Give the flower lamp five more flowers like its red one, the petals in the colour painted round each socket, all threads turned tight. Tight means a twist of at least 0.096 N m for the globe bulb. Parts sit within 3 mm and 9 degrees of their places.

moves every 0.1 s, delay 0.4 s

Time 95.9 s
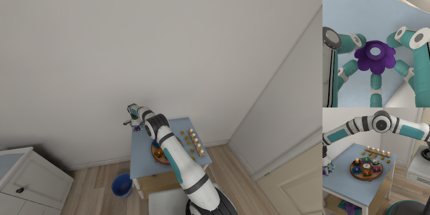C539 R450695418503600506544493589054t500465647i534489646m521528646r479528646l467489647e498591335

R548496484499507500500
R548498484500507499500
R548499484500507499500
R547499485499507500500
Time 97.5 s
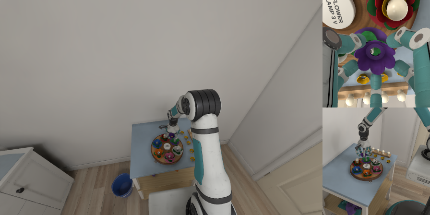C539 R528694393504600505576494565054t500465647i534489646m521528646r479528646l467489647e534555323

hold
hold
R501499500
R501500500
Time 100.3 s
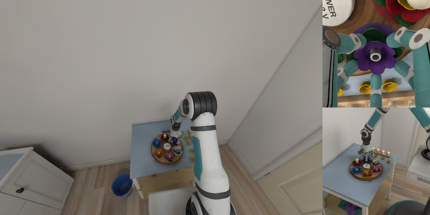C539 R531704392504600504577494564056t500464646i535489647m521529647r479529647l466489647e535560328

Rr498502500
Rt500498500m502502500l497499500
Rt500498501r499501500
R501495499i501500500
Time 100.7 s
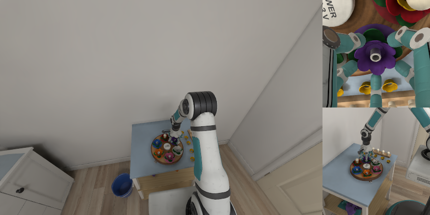C539 R531704392504600504577494564059t500463646i536488647m522530647r478530647l465489647e535560328

R501489499t500499500r500501500
R504484496500498500500
R508482490500496500500
R516486481500492501500
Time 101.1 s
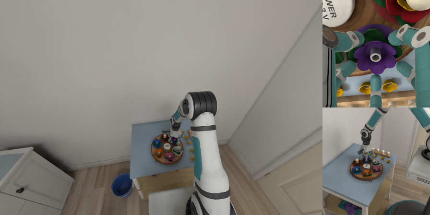C539 R531704392504600504577494564064t500460647i538488647m524532647r476532647l462488647e535560327

R525493471499487501500
R530498464498484501500
R532500461498484501500
R533500460499483501500
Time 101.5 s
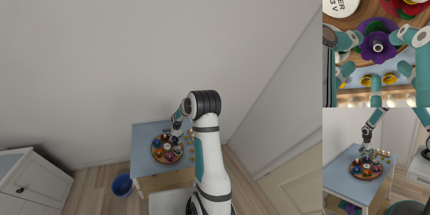C539 R533697389504600504574494568065t500460646i539488647m524533647r476533647l461488647e538554321

R532499460499482501500
R531500460498483500500
R530503462498484500500
R525507470499487500500
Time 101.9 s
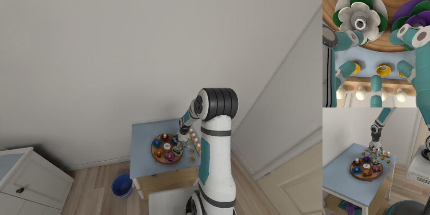C539 R546696373501600503555497583065t500460646i539488647m524533647r476533647l461488647e545548314

R517511479499491500500
R509510488499495499500
R504504495499498499500
hold
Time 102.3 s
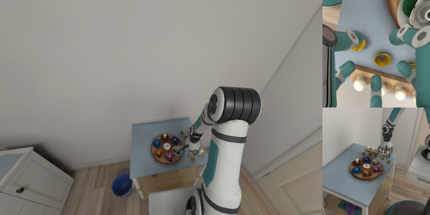C539 R559697356500600501533499594065t500460646i539488647m524533647r476533647l461488647e551545308

R500499500500500500500
hold
hold
R500506500500499500500t500503500i496501500m497496500r502497500l504501500
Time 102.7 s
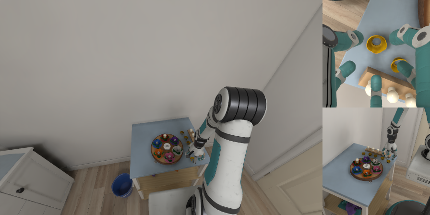C539 R563701352500600500526500596065t500460646i539488647m524533647r476533647l461488647e553546309

R500513500500498500500t500506500i495502500m496495500r503496500l506502500
R501517501500498500500t500506500i495502500r503496500
R501517501t500504500i495502500m496495500r503496500l506502500
R500515500t500504500i495501500r503496500l505501500
R500512500t500501500i498500499m499498499r501499499l502500499
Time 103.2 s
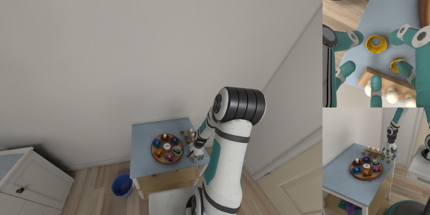C539 R562703352500600500525500597062t500461646i537488647m523531647r477532647l463488647e553548312

R500509499t500503499i495501498m497495498r503496498l505502498
R500505499t500501500i498501500m499499500r501499500l501501500
R500502499t500501500i498501500m499498500r501499500l502501500
Rt500502499i497501499m498498499r502498499l503501499
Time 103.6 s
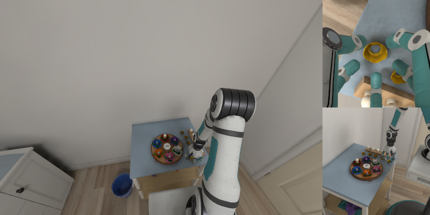C539 R562710352500600500524500597049t500467646i531490647m519526647r480527647l470490647e554552318

Rt500503500m497497499r502497499l504501499
R501499499t500499500i501500500m500501500r499501500l499500500
Rt500501500i498501500m499499500r501498500l502500500
Rt500500501i502499502m501500501r499501502l499500501
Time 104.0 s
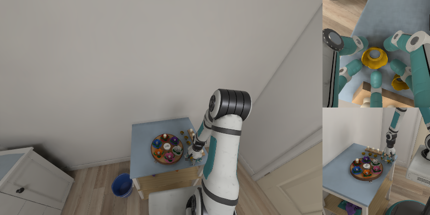C539 R562712353500600500524500597045t500469646i528491646m517523646r482525646l472491646e555554320

Rt500504501i498501501m498498501r502498501l503501501
Ri497501501m498497501r502498501l503501501
Rt500505500i495501500m497496500r503496500l504501500
Rt500505500i495501500m500499500r503496500l501500500
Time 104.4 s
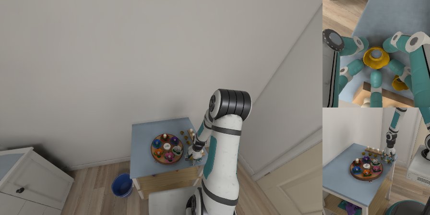C539 R563712353500600500524500597041t500470646i527492646m516522646r483524646l474492646e555554320

Rt500502499i498500499m499498499r500499499l502500499
Rt500504498i495502497m496494497r502497498l506502497
hold
R500499499
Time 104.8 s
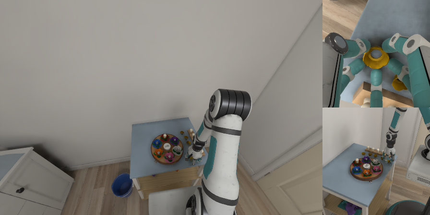C539 R563712353500600500524500597035t500474647i525492647m515521647r485521647l476492647e555554320

R500495499m497495498
R499489499500499500500
R494479499500497500500
R488471500500494500500
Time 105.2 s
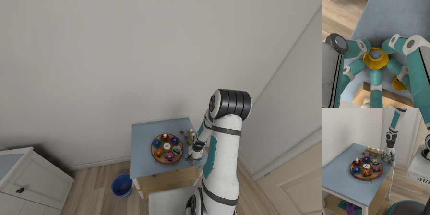C539 R562712352500600500524500597034t500475647i524493646m514520647r485520646l476493646e555554320

R479469500500490500500
R470472500500486501500
R465480501500483501500
R463488501500483500500
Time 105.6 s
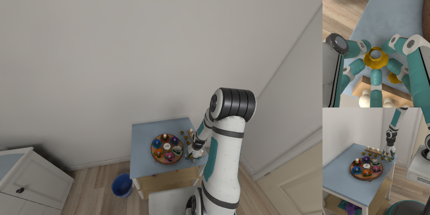C539 R560704353500600500519500598034t500475647i524493646m514520647r485520646l476493646e551548313

R462494501500483500500
R462498500500482501500
R463499500500482501500
R464500501500483501500
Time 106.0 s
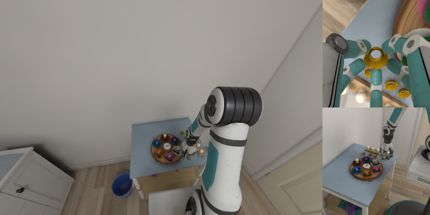C539 R545695353500600500495500600034t500475647i524493646m514520647r485520646l476493646e543543305

R466503501500484501500i495500499
R469507500500486500500
R478509500500490500500
R488509500500494501500
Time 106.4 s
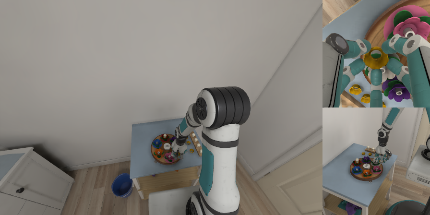C539 R528695354500600500468500595034t500475647i524493646m514520647r485520646l476493646e536543305

R496505500500497501500
R500501499
hold
hold
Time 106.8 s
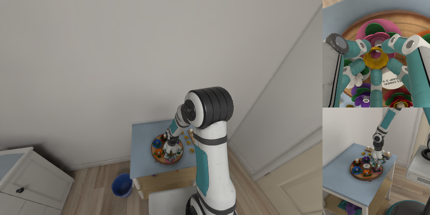C539 R518698354501600500454500589034t500475647i524492647m514520647r485520646l476493646e530546309

R501501499
R501502498
R501503498
R501503499
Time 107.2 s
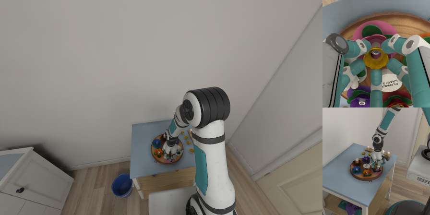C539 R517699354500600500453500588034t500475647i524492647m514520647r485520646l476493646e530546309

R501504499i495501498l505501499
R501504499
hold
hold
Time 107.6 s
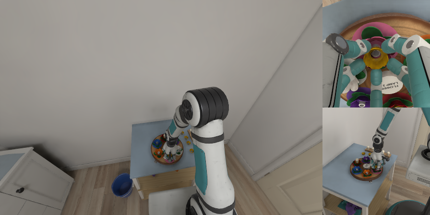C539 R517700354500600500453500588034t500475647i524492647m514520647r485520646l476493646e530547310

Rt500503499i496501499m498497499r501499500l503501499
Rt500501500i499500500m499499500l501500500
Rt500499500i501500500m500501500r500501500l499500500
hold
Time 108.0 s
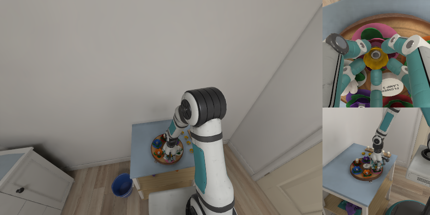C539 R517702354500600500453500588033t500475647i524492647m514519647r485520646l477493647e529547311

Rt500499500m501501500r499501500l499500500
Rt500499500i501499500m501501500r499501500
Rt500496500i503498500m502503500r498502500l497499500
Rt500494500i505498500m504505500r497503500l495498500
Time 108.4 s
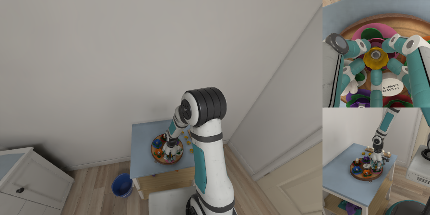C539 R517702354500600500453500588035t500474647i525492647m514521647r485521646l475493647e529547311

Rt500493500m505506499r497503500
Ri503499500
Rt500499500m502502500
Rt500502500m500499500
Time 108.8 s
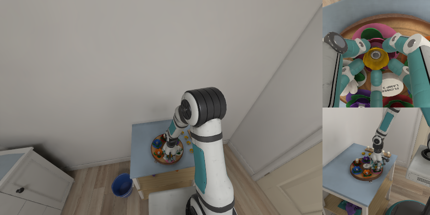C539 R517702354500600500453500588039t500472646i527491647m515522646r484523646l473492647e529547311

R501498499m499499501
R501497499
R501497499
R501497499
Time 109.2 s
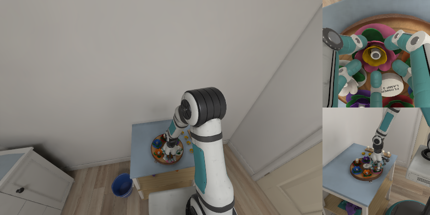C539 R517702354500600500453500588048t500468646i530490647m519526646r482525646l470491647e529547311

R501496499m500499500
R502493499
R504491500
R512493503501498500500
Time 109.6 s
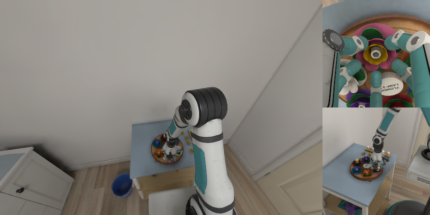C539 R517701354500600500453500588046t500469646i530490647m518526647r482525646l470491647e529547310

R522496507501496500500
R534498511500494500500
R542499513500493500500
R545500513500493500500
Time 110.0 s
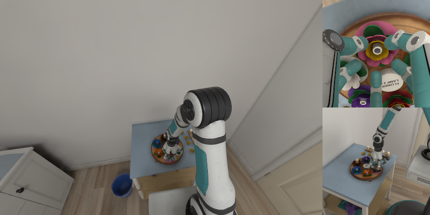C539 R519698355500600500452500588046t500469646i530490647m518525647r482525646l470491647e531545308

R546500514500492500500
R546499514500492500500
R546499514500493499500
R544500513500493499500
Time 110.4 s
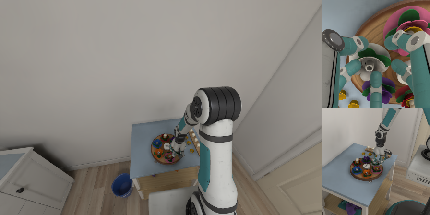C539 R536698360500600500443499582046t500469646i530490647m518525647r482525646l470491647e539546311

R539502512500493499500
R528505509501495499500
R517508505501497500500
R508505502
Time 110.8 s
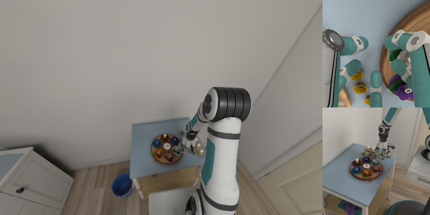C539 R556698366499600500434500575046t500469646i530490647m518525647r482525646l470491647e549548314

R502501500500500499500
hold
hold
R500506500500505500500i499500500r501500501l501500500
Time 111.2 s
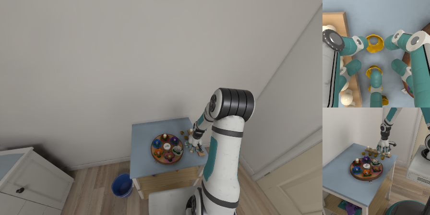C539 R565701369499600500430499571046t500469646i530490647m518525647r482525646l470491647e554551317

R500513500500511500500
R500517500500511500500
R500517499500509500500r500499500
R500515499
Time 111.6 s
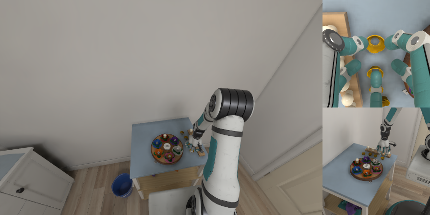C539 R565702369500600500432500573046t500469646i530490647m518525647r482525646l470491647e554552318

R500512499
R500508499
R500505499
hold
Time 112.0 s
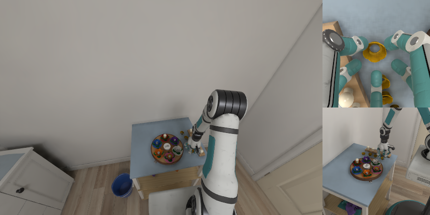C539 R565709369500600500442500582046t500469646i529490647m518525647r482525647l471491647e555557323

hold
hold
Rt500503500i496501500m497497500r503496500l504501500
Rt500505500i495502500m497496500r504495500l506502500
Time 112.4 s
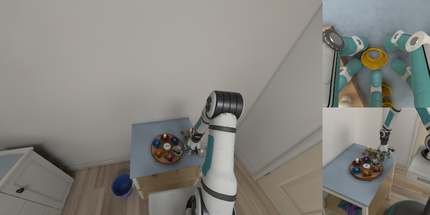C539 R564712369500600500442500582046t500469646i529490647m518525647r482525647l471491647e555558325

Ri495502500m496495500
Rt500505500i495502499m497495499r503496499l505502499
Rt500505500i499500499r501499499l502501499
Rt500502499i495502498m497496498r503495498l506502498
R500497499t500502498i494502497r504495497l506502497
R500492499
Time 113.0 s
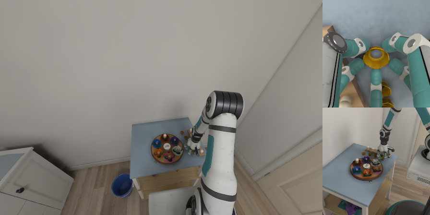C539 R564712369500600500442500582036t500473647i525492647m515521647r485521647l475492647e555558325

R497483499500501500500i495502498r503496498
R491472499m497496498
R483466499500502500500
R473466498500503500500
